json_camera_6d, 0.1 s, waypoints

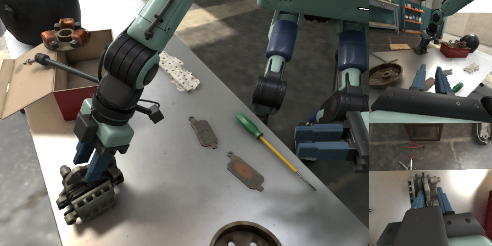R -178 80 543, -45 76 46, -61 -64 47, 35. L 205 32 506, -98 2 20, 12 -73 67, 26. Camera 529, 1 -67 -74
{"right": {"position": [-0.178, 0.080, 0.543], "rotation": [-0.654, 0.070, -0.753, -0.608, -0.642, 0.468], "gripper": 0.035}, "left": {"position": [0.205, 0.032, 0.506], "rotation": [-0.160, -0.683, -0.713, 0.123, -0.730, 0.672], "gripper": 0.026}}

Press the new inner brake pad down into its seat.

{"right": {"position": [-0.176, 0.077, 0.541], "rotation": [-0.657, 0.074, -0.751, -0.606, -0.644, 0.466], "gripper": 0.035}, "left": {"position": [0.205, 0.033, 0.506], "rotation": [-0.160, -0.683, -0.713, 0.123, -0.731, 0.672], "gripper": 0.026}}
